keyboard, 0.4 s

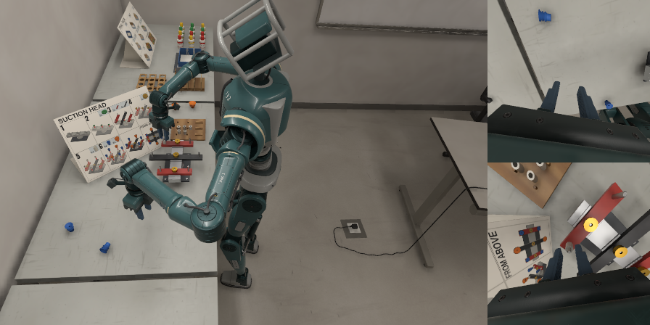R -300 1004 1107, 0 100 0, 84 0 -55, 25. L -278 930 635, 0 100 0, 37 0 93, 34. Base. Camera 1970, 5 72 69, 100 -7 0

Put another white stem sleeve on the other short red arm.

R> d20 r20 w55 e10
